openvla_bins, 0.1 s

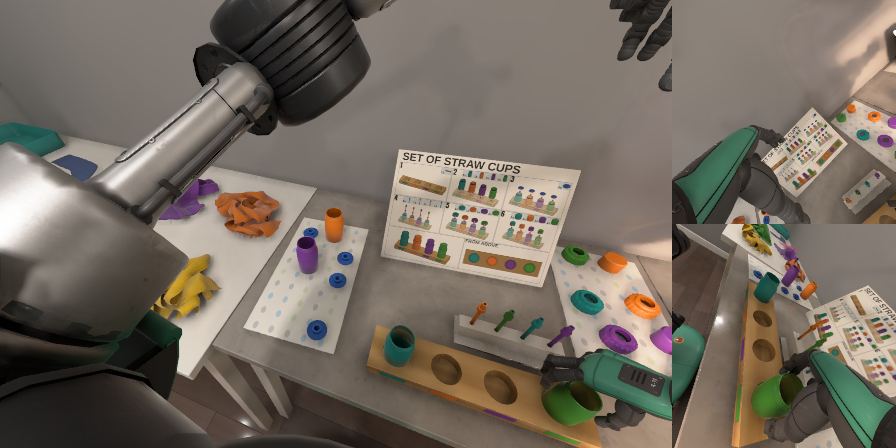R 405 297 463, 2 71 71, -64 -53 55, 65, tips 15 7 125, 24 87 126, 7 86 125, -10 40 66, -21 39 60. L 308 -158 262, 1 73 68, -46 61 -64, 96, tips 15 12 123, 23 -106 124, 6 -106 125, -10 -40 70, -21 -39 62. Base. Head 28 42. Camera 614, -1 -73 -69

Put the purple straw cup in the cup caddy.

128 125 125 128 128 128 172 128 128 128 128 128 128 128 128 128 128 128 128 128 128 128 125 129 132 128 128 128 245 128 123 129 128 132 128 128 132 128 128 128 128 128 128 128 128 128 128 128 128
